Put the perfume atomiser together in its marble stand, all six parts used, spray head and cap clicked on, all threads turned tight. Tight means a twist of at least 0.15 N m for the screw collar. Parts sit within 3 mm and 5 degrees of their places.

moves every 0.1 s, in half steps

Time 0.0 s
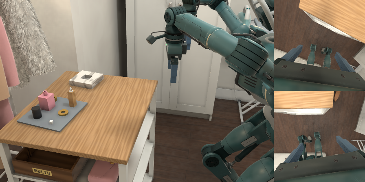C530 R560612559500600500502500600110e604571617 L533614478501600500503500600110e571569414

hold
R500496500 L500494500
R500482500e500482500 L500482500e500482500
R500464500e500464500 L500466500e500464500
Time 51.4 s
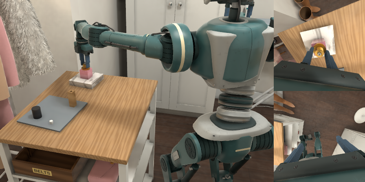C530 R625591586500600499597500524110e693551558 L430654588500600499576499435038e461589521

L500500500500384500500
L500500500500384500500
L500500500500390500500
L500500500500428500500
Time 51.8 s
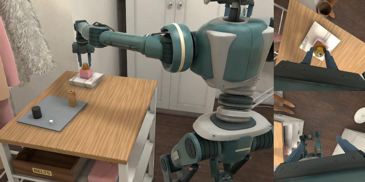C530 R625591586500600499597500524110e693551558 L430654588500600499600500509038e461589521

hold
hold
L500500500500500500462
hold
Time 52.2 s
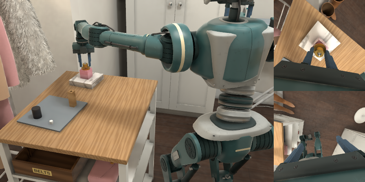C530 R625591586500600499597500524110e693551558 L430654588500600499599500514032e461589521

hold
hold
L500500500500508500500
L500500500500548500500
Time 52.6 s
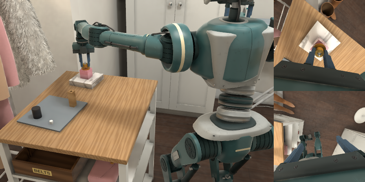C530 R625591586500600499597500524110e693551558 L430654588500600499600500509027e461589521

L500500500500590500500
L500500500500612500500
L500500500500616500500
L500500500500616500500
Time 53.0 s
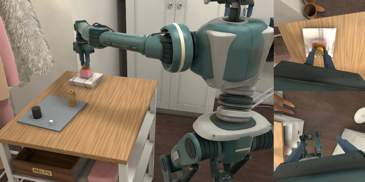C530 R625591586500600499597500524110e693551558 L430654588500600500576499435027e461589521

Re498500501 L500500500500616500500e500496500
L500500500500616500500
L500500500500616500500
L500500500500616500500
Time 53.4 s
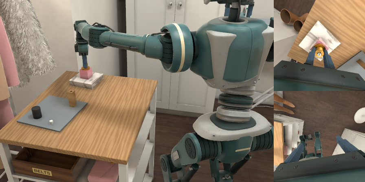C530 R625591586500600499597500524110e693551558 L430654588500600500504500400027e461589521

L500500500500616500500
L500500500500618500500
L500500500500616500500
L500500500500616500500
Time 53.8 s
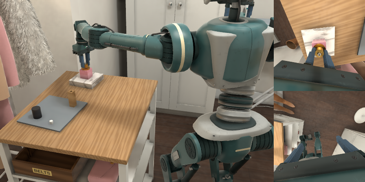C530 R625591586500600499597500524110e693551558 L430654588500600500428500431027e461590520

L500500500500616500500
L500500500500616500500
L500500500500616500500
L500500500500616500500
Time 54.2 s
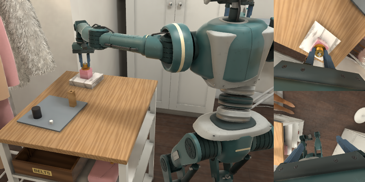C530 R625591586500600499597500524110e693551558 L430654588501600499400501507027e461591520

L500500500500616500500e498496501
L500500500500616500500
L501500502500618500500
L501500502500616500500
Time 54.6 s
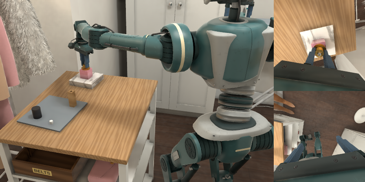C530 R625591586500600499597500524110e693551558 L430654588500600499438501579027e461591520

L500500500500616500500
L500500500500616500500
L500500500500616500500
L500500500500616500500
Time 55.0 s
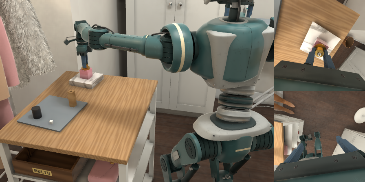C530 R625591586500600499597500524110e693551558 L430654588500600499516501599027e461591520

L500500500500616500500
L500500500500618500500
L502500499500610500500
L502500499500570500500e497492499
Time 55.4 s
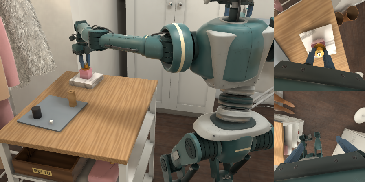C530 R625591586500600499597500524110e693551558 L430654588500600500582500558027e461592520

hold
L500500500
hold
L500500500500500500511
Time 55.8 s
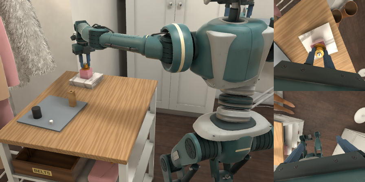C530 R625591586500600499597500524110e693551558 L430654588500600499584500554027e461591520

hold
hold
hold
L500500500500492500500
